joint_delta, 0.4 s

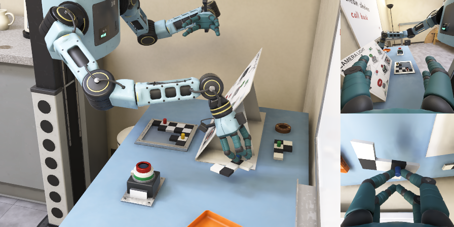R joints 53 33 -45 68 40 -71 -61, 677 -300 904, 49 -6 -87, 12 99 0, 6, tips 18 -10 130, 19 13 130, -19 2 129, -19 -8 129. L joints 0 42 22 105 129 -95 19, 393 261 1094, 7 -99 -11, -99 -6 -11, 112, tips 19 66 131, 19 -66 131, -19 -66 131, -19 66 131. Torso joints 712. Base. Camera 820 -1391 1568, -28 85 -44, 95 32 1

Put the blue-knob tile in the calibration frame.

R434578514760422282855494t500516492i500473486m500479486r500523486 L501500500500500501501500
